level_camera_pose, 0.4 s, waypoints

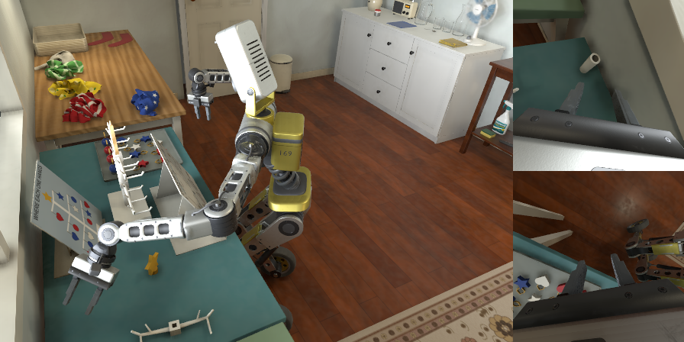R -236 856 1653, 9 99 4, 93 -7 -37, 45. L -451 881 615, -41 73 -55, -91 -34 22, 52. Base. Camera 1026, 1 58 82, 100 -2 0
R441714663509599504593493463045 L387720404459573445409466522052 B500500500

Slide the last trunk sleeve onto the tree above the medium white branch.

R441714663509600504593493463045 L388728392456562436416498555052
